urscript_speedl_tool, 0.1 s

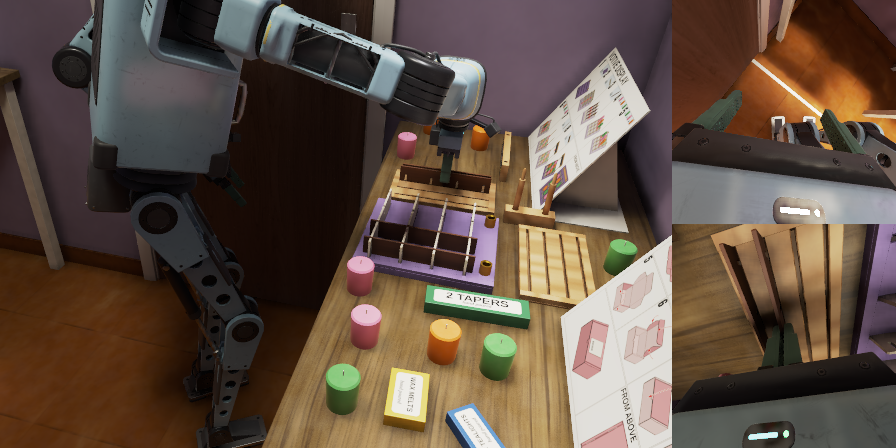R 266 607 1126, 0 100 0, -25 0 -97, 3. L -239 810 1371, 54 84 4, 19 -7 -98, 110. Base. Camera 1447, 2 55 83, 100 -3 0

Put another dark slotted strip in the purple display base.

speedl(in_tool([-0.008, 0.067, -0.157, 0.00, 0.00, 0.00]), a=5) # right
rq_move(255) # right
speedl(in_tool([0.000, 0.000, 0.000, 0.00, 0.00, 0.00]), a=5) # left
rq_move(0) # left
set_base([0.000, 0.000, 0.00])
